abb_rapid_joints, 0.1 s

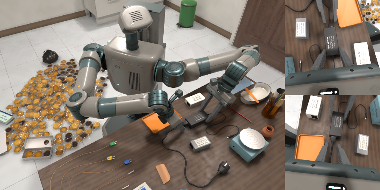R joints 93 -21 -73 84 -72 81 -32, 301 350 21, -38 32 -87, 65 76 0, 34. L joints 84 131 -54 144 -52 85 -22, 199 445 24, 27 -27 -92, -65 -76 3, 50. Torso joints 404. Camera 911 420 805, -66 -28 -70, -38 92 0
T_ROB_R: MoveAbsJ [93.4,-21.3,-72.8,84.4,-72.5,80.9,-32.1], vmax, fine, tool0;
T_ROB_R: g_MoveTo 33.9;
T_ROB_L: MoveAbsJ [84.2,131.0,-54.4,143.5,-52.0,84.6,-21.9], vmax, fine, tool0;
T_ROB_L: g_MoveTo 49.7;
Set_torso [403.9];

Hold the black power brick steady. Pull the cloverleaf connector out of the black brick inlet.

T_ROB_R: MoveAbsJ [97.0,-23.4,-75.0,83.5,-71.7,79.8,-31.0], vmax, fine, tool0;
T_ROB_L: MoveAbsJ [84.0,130.9,-54.4,143.6,-52.1,84.7,-21.7], vmax, fine, tool0;
T_ROB_L: g_MoveTo 39.9;
